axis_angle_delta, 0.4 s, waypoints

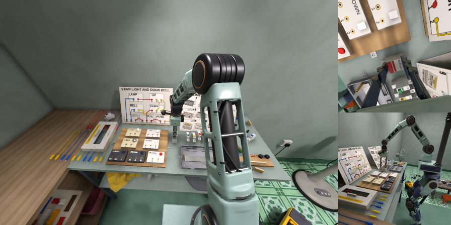R 519 123 68, 1 0 -100, 100 -4 1, 44. Base. Camera 5 139 696, 76 4 -65, 5 -100 0

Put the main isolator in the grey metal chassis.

position: -6.0 -3.9 6.9; rotation: 0.02 -0.35 0.94 0.9; gripper: 3.2
base: 0.0 0.0 0.0
